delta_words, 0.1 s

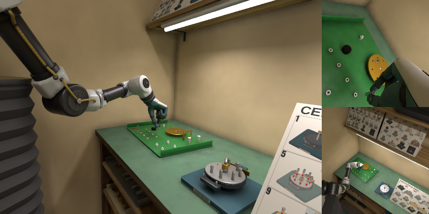R -7 247 840, 15 98 -11, 61 -1 79, 0, tips 15 37 124, 16 55 126, 7 45 65, -10 42 58, -22 41 52. Base. Camera 323, 1 19 98, 100 -4 0

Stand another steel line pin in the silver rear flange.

R right 32 up 5 near 54 cw 5 open 1t500507498i501492497m500500500r500499501l500500500 B500500500
